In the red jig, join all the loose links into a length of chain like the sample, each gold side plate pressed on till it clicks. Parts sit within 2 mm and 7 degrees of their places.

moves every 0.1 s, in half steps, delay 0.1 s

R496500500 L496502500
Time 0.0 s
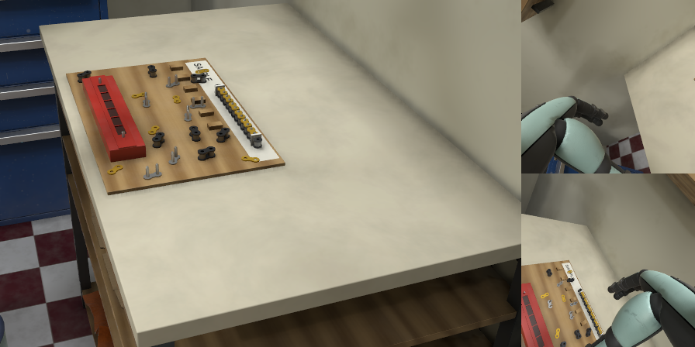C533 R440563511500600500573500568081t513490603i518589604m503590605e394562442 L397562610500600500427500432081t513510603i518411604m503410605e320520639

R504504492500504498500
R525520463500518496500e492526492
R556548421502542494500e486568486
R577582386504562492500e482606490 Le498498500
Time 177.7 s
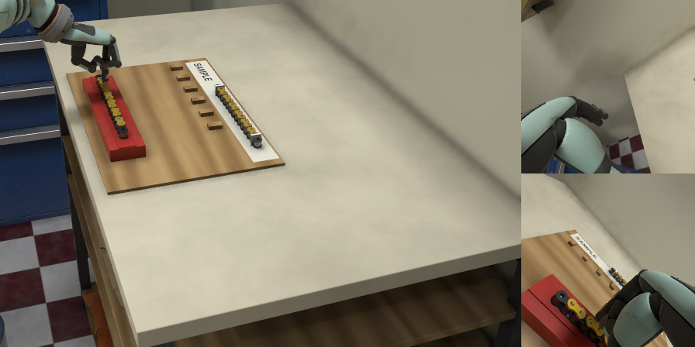C533 R438632536515599506593484534000t518537568i514540605m505537562e407575453 L397562610500600500427500432081t513510603i518411604m503410605e320519639

R500516496e500504502
R498520500
R496518500
R496518500
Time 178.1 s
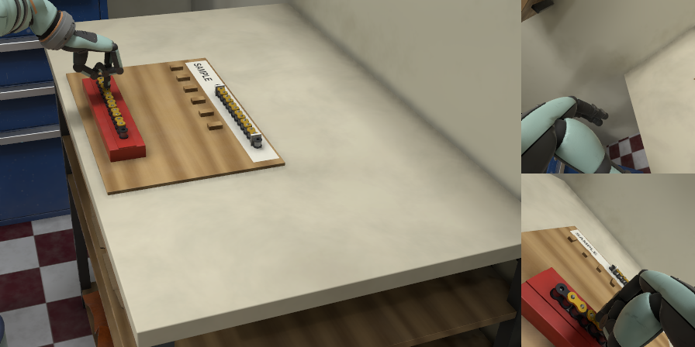C533 R439635535516599506593483534000t518537568i514540605m505537562e407575453 L397562610500600500427500432081t513510603i518411604m503410605e320519639

R496520500
R498516500
R498502500
R498486498
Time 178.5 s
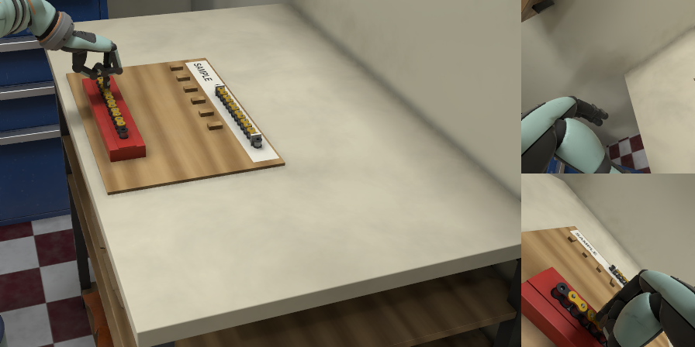C533 R439635535516599505593483534000t518537568i514541605m505537562e407576453 L397562610500600500427500432081t513510603i518411604m503410605e320519639

R502482492
R502488484
R507496470
R511502464
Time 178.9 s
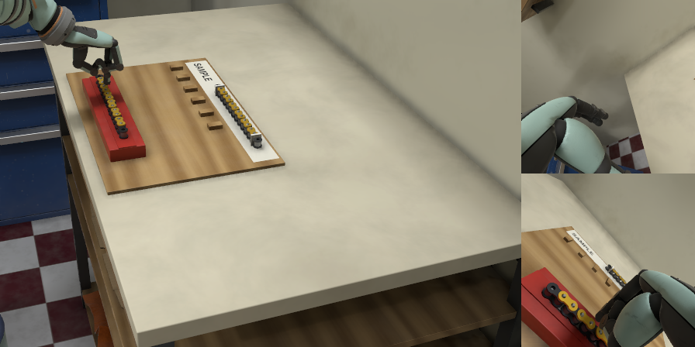C533 R440632532515599506593484534000t518537568i514540605m505537562e406569452 L397562610500600500427500432081t513510603i518411604m503410605e320519639

R507508474e486478488
R504510486e494490494
R500516496
R498520500
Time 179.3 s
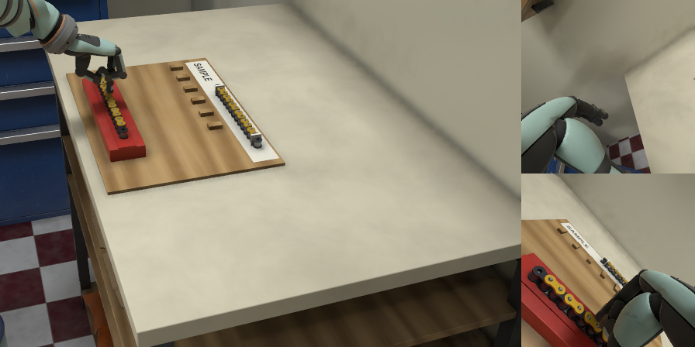C533 R442634527515599506593484534000t518537568i514540605m505537562e403564449 L397562610500600500427500432081t513510603i518411604m503410605e320519639

R496518502
R496518500
hold
R498512496
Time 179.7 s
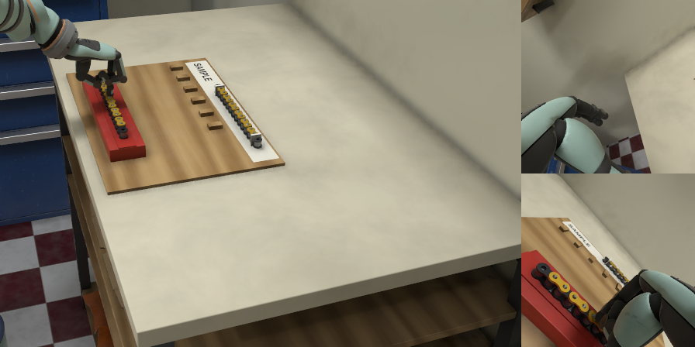C533 R442635528516599506593483534000t518537568i515540604m505537562e404566450 L397562610500600500427500432081t513510603i518411604m503410605e320519639

R498498496
R498482496
R500482492e492478496
R502490486
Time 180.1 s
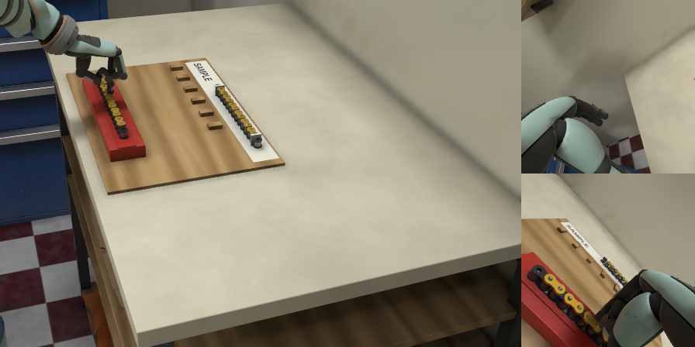C533 R442633527515599506593484534000t518537568i514540605m505537562e403563450 L398562610500600500427500432081t513510603i518411604m503410605e320520639

R505496472
R511502462
R509508470
R504510486
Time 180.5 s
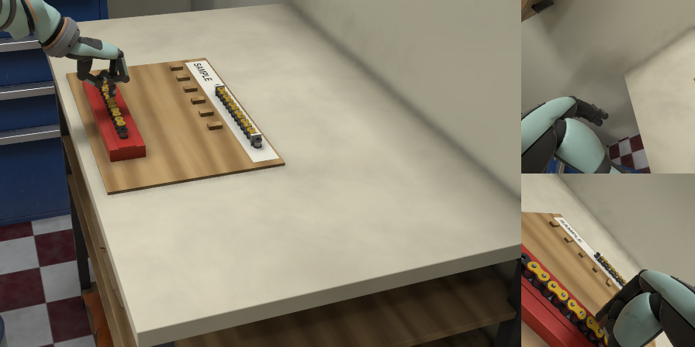C533 R444632521515599506593484534000t518537568i514540605m505537562e397564445 L397562610500600500427500432081t513510603i518411604m503410605e320519639

hold
R498502500
hold
hold
R496510500
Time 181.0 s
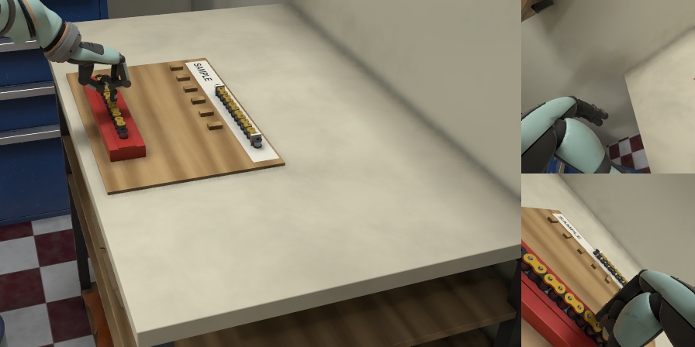C533 R444633520515599505593484534000t518537568i514540605m505537562e396566443 L397562610500600500427500432081t513510603i518411604m503410605e320519639

R496518502
R498518502
R496520500
hold
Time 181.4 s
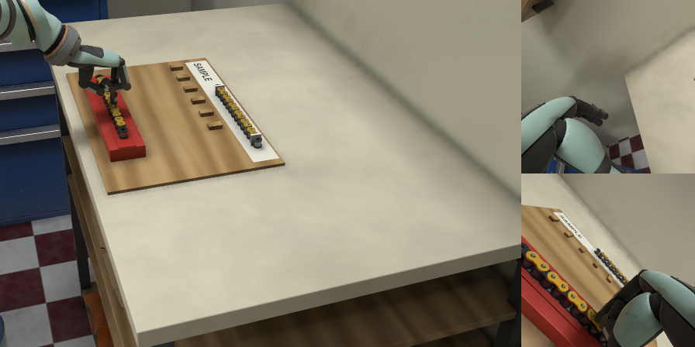C533 R444635520516599505593483534000t518537568i515540604m505537562e397566444 L397562610500600500427500432081t513510603i518411604m503410605e320519639

R498512498
R498498498
R498482496
R500482492
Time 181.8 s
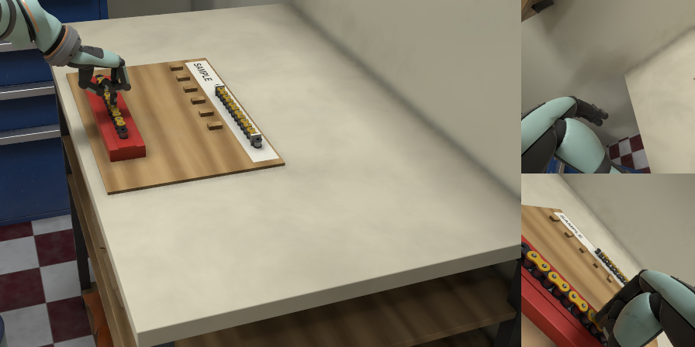C533 R444635520515599505593484534000t518537568i514540605m505537562e397566444 L397562610500600500427500432081t513510603i518411604m503410605e320519639

R502490484
R507496472e478498487
R511502464
R509506472
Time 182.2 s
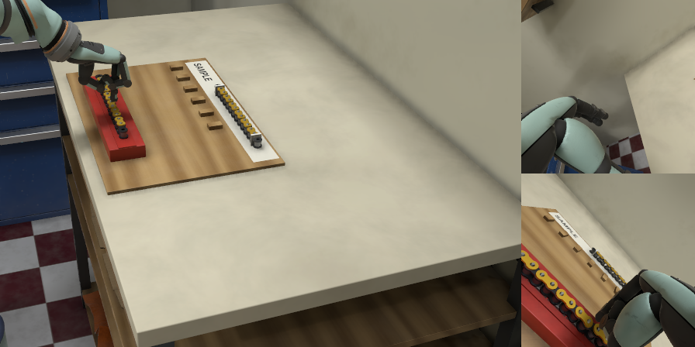C533 R445632516515599506593484534000t518537567i514540605m505537562e393566441 L397562610500600500427500432081t513510603i518411604m503410605e320519639

R504510486
R500516496
R498520502
R496518502
